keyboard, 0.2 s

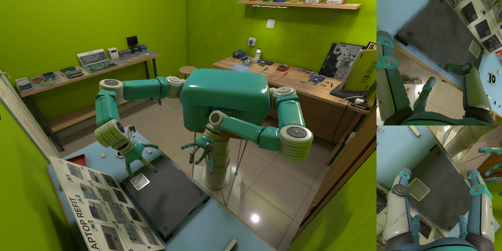R -192 554 475, 27 92 27, 73 -1 -68, 126, tips 0 -73 123, 72 0 123, 0 72 123, -72 0 123. L 13 619 521, -51 74 -43, -58 -67 -46, 28, tips 0 23 123, 96 0 108, 0 -19 123, -96 0 108. Base. Camera 1515, -2 62 78, 100 2 0

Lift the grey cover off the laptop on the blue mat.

R> a13 f13 w4 i1 e2 l1 L> a21 f22 w10 k1 q3 j2 z3
